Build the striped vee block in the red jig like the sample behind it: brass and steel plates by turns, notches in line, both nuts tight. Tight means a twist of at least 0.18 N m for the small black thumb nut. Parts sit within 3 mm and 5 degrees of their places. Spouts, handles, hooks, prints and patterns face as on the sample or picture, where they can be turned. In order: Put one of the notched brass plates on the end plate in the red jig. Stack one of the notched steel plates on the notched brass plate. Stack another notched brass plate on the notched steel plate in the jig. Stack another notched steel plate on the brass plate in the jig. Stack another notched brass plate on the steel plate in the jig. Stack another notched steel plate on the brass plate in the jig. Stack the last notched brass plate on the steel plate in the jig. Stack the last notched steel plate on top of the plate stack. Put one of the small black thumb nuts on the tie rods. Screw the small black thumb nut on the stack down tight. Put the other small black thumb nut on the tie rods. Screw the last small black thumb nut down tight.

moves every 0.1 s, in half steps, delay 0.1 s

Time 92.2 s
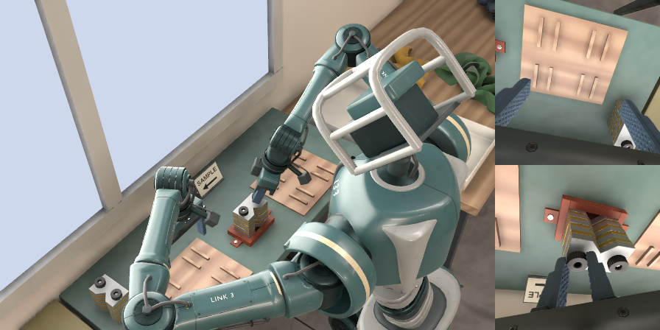C545 R495784502467594508475500403023e556702552 L454767448500600500439500421110e451719374

R501502501500594500500
R501502501500588500500
R500502500500556500500
hold
hold
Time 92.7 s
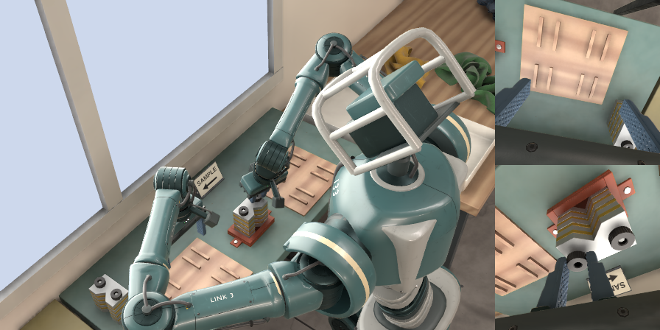C545 R495784502482594529415500447023e544703543 L454767448500600500439500421110e451719374

R500502500500500500500
hold
hold
R500502500499500499510
hold
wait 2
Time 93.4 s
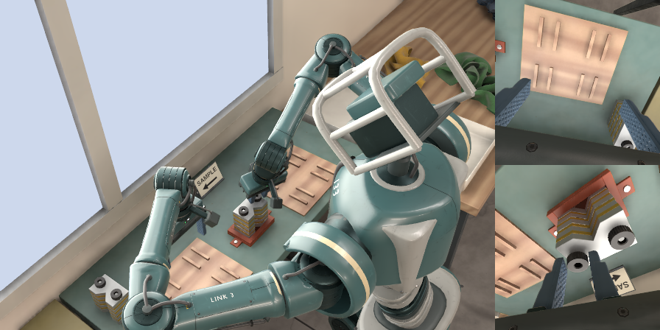C545 R495784502483594529415501448033e544703543 L454767448500600500439500421110e451719374

R500500500501492499500e501492499
R500500500504458486500e504492502
R500500500504422472500
R500500500496404466500
R500500500488400465500
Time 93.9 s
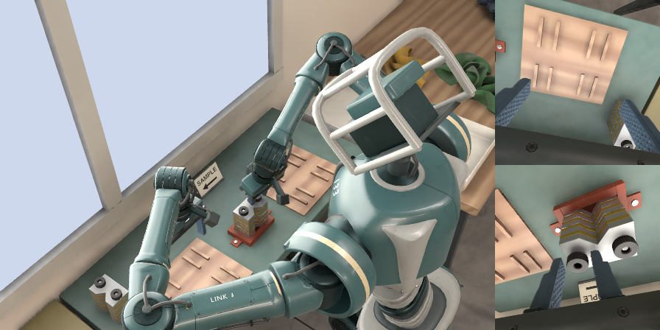C545 R496784502484595526434510426033e545702544 L454767448500600500439500421110e451718374

R500500500482400468500
R500500500482398471500
R500500500484396479500e512518513
R500500500488396487485
R500500500493434493500
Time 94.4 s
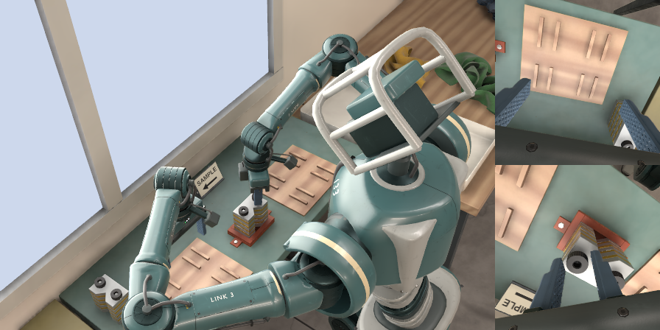C545 R496784502498600503523504403033e549707549 L454767448500600500439500421110e451719374

R500500500497486497500
R500500500500542500500
R500500500500586500500
R500500500500606500500
R500500500500612500500e497484494
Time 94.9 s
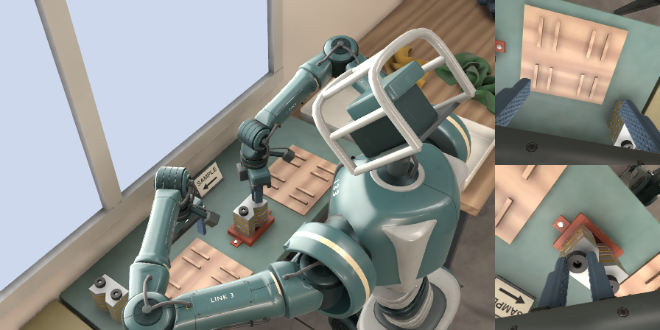C545 R496784502500600500520500402023e550708550 L454767448500600500439500421110e451719374

R500500500500612500500
R500500500500612500500
R500500500500612500500
R500500500500612500500e495486491
R500500500500612500500
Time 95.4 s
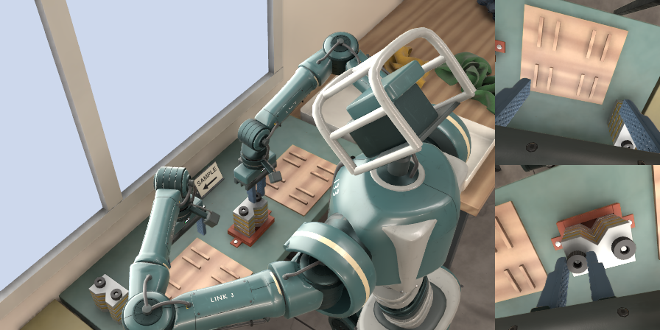C545 R496784502500600500426500432023e549705549 L454767448500600500439500421110e451719374

R500500500500612500500
R500502500500612500500e498482491
R500502500500612500500
R500502500500612500500
R500502500500612500500
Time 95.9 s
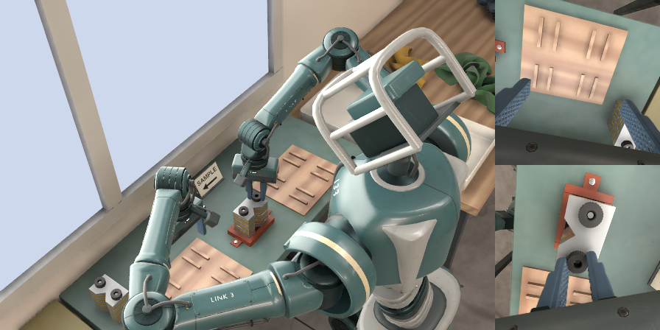C545 R496784502500600500404500529023e549700546 L454767448500600500439500421110e451719374

R500502500500612500500e496482490
R500502500500612500500
R500502500500612500500
R500502500499612499500e498476486
R501502499500612500500
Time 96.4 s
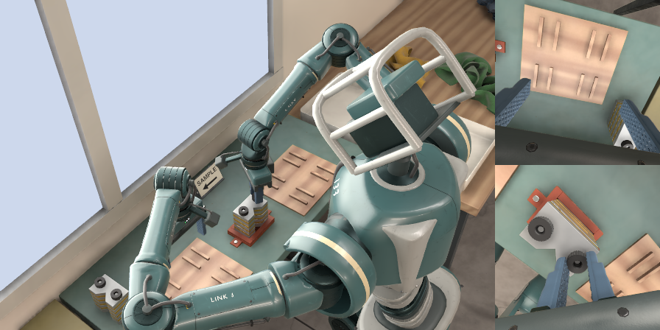C545 R496784502500600500475500597023e548696544 L454767448500600500439500421110e451718374

R501502499500612500500
R501502499500612500500
R501502499500612500500
R500502500500612500500
R500502500500612500500
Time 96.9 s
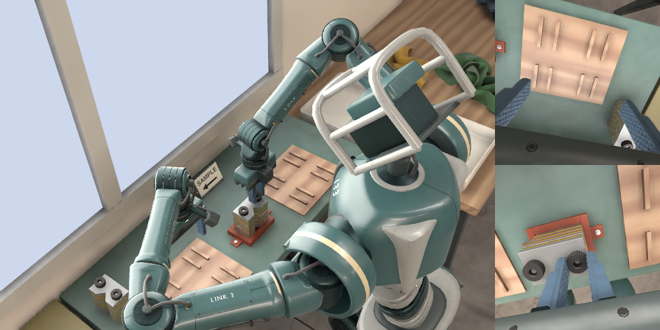C545 R496784502500600500571500571023e547689540 L454767448500600500439500421110e451719374

R500502500500612500500e493470471
R500502500500612500500
R500502500500612500500
R500502500500608500500
R500502500500574500500
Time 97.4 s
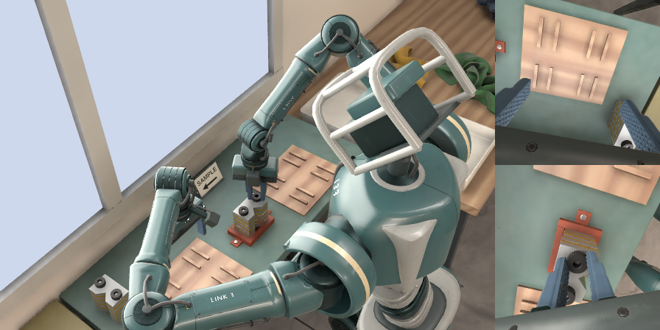C545 R496784502500600500597500476023e546682532 L454767448500600500439500421110e451719374

R500502500500532500500
hold
hold
R500502500500454500510
R500502500500408500500
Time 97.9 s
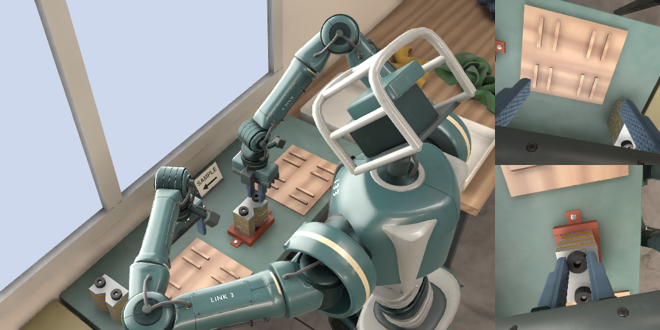C545 R496784502500600500583500444023e545680529 L454767448500600500439500421110e451719374

R500502500500390500500
R500498500500390500500
R500498500500390500500
R500500500500390500500
R500500500500390500500
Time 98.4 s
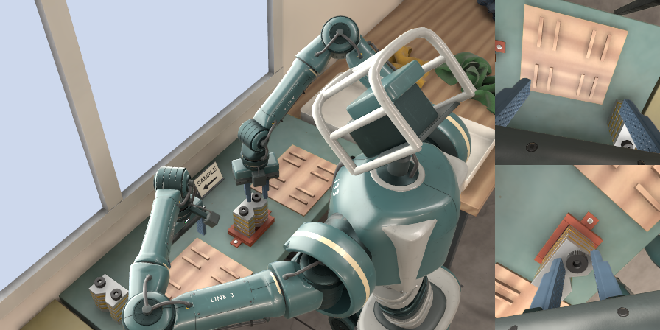C545 R496784502501600500594500533033e547687537 L454767448500600500439500421110e451719374

R500500500500390500500e505522517
R500500500500392500500
R500500500500392500500
R500500500500390500500
R500500500500390500500e502518511
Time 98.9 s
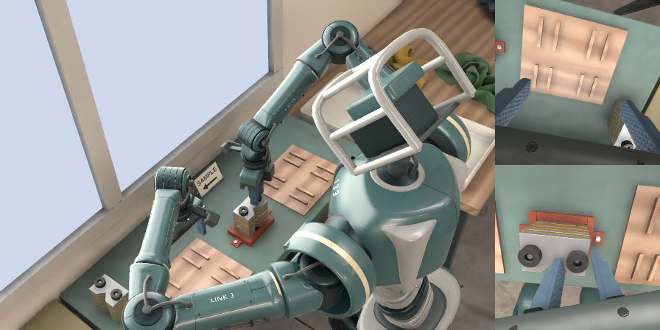C545 R496784502500600500522500598033e548694542 L454767448500600500439500421110e451719374

R500500500500390500500
R500500500500390500500
R500502500500390500500
R500500500500392500500e501514507
R500500500500392500500
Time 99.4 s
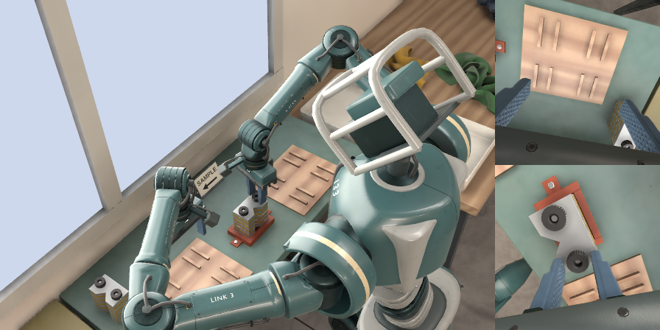C545 R496784502500600500429500570033e549699546 L454767448500600500439500421110e451719374

R500500500500390500500
R500500500500390500500
R500500500500390500500e501510504
R500500500500390500500
R499500499500390500500
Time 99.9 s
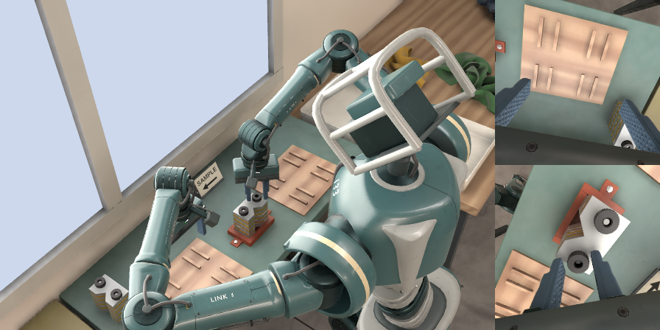C545 R496784502500600500403500477033e549703548 L454767448500600500439500421110e451719374

R500500500500392500500
R500500500500392500500
R500500500500390500500e499510501
R500502500501390499500
R500500500500390500500
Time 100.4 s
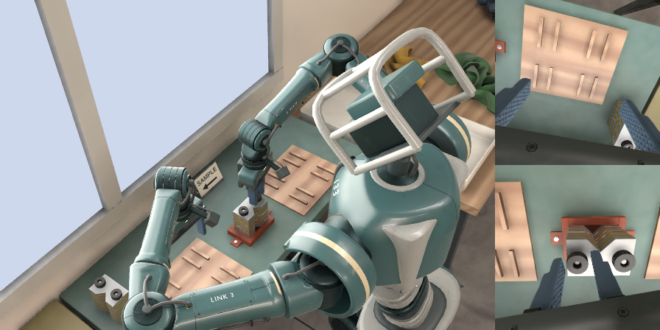C545 R496784502500600500467500406033e550707549 L454767448500600500439500421110e451719374

R500500500500400500485
R501500501500444500500
R500500500500496500500e497496497
R499500499500552500500e500486497
R499500499500592500500
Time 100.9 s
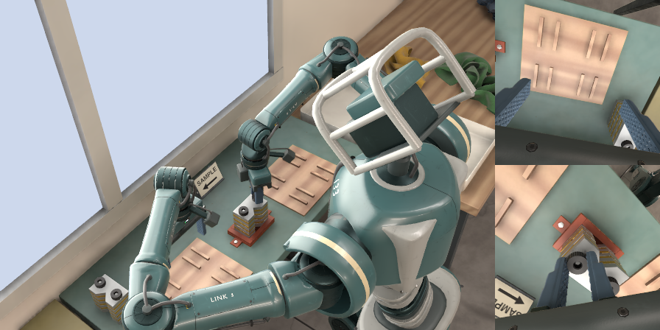C545 R496784502500600500528500404023e550709550 L454767448500600500439500421110e451718374

R500500500500608500495
R500500500500612500500
R500500500500612500500e497484494
R500500500500612500500
R500500500500612500500
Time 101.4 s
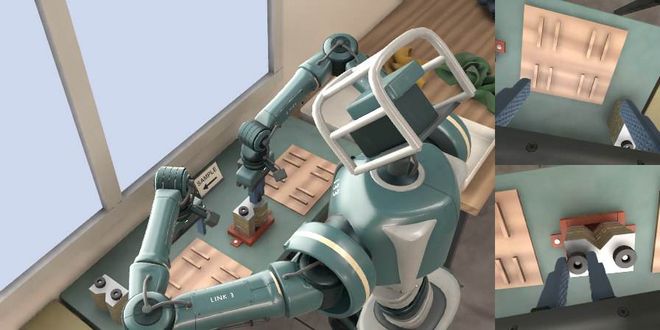C545 R496784502500600500439500421023e549706549 L454767448500600500439500421110e451718374

R500500500500612500500
R500500500500612500500e499484493
R501500501500612500500
R501500501500612500500
R501500501500612500500e498482491
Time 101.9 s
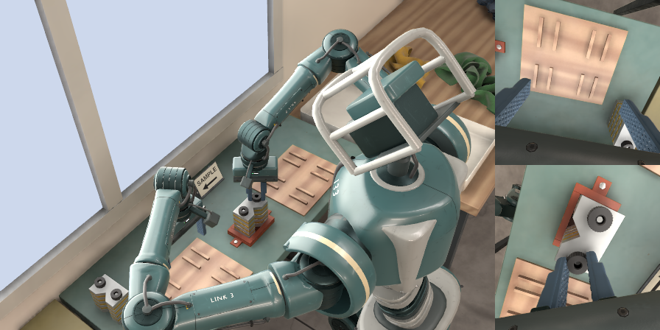C545 R495784502500600500401500511023e549702547 L454767448500600500439500421110e451719374

R501500501500612500500
R501500501500612500500
R501500501500612500500
R503500500500612500500e496476487
R503500500500612500500
